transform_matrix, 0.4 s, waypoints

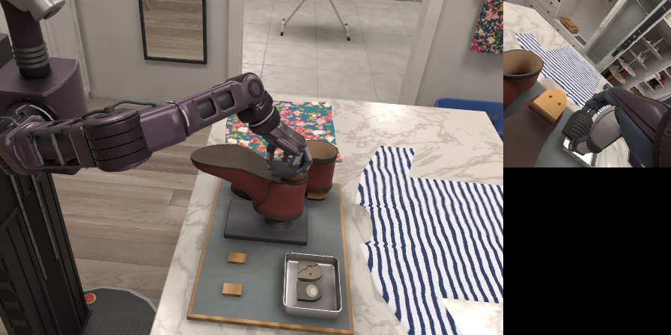R 597 -68 1141, 0 0 -100, 100 1 0, 46, tips 13 6 105, 20 65 105, 5 65 105, -8 36 47, -18 35 43. Base. Camera 585 -879 1752, -6 79 -61, 99 11 4
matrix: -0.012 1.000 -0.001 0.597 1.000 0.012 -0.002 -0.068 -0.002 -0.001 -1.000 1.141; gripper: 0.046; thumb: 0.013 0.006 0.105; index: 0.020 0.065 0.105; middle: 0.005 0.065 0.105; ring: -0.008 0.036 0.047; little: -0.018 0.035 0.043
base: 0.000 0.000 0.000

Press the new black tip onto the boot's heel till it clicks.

matrix: -0.012 1.000 0.003 0.611 1.000 0.012 -0.001 -0.041 -0.001 0.003 -1.000 1.141; gripper: 0.031; thumb: 0.015 0.032 0.101; index: 0.019 0.052 0.102; middle: 0.005 0.052 0.101; little: -0.018 0.034 0.043
